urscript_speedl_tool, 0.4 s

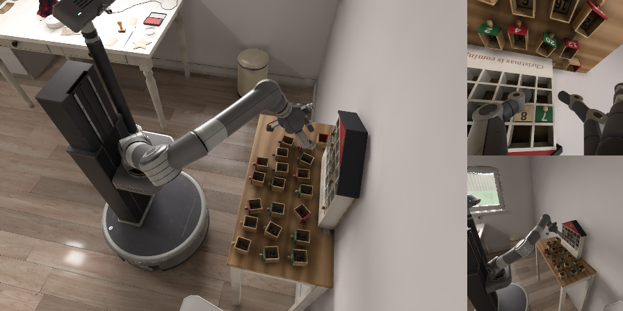R 285 865 710, 66 75 0, 2 -2 100, 51, tips 0 -39 176, 30 124 157, 0 36 178, -30 125 157. Base. Camera 1050, 0 81 58, 100 1 0

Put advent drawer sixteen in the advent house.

speedl(in_tool([0.215, 0.040, 0.013, -0.02, -0.09, 0.11]), a=5)
rq_move(170)
set_thumb([0.000, 0.000, 0.000])
set_index([0.000, 0.000, 0.000])
set_middle([0.000, 0.000, 0.000])
set_ring([0.000, 0.000, 0.000])
set_base([0.000, 0.000, 0.000])
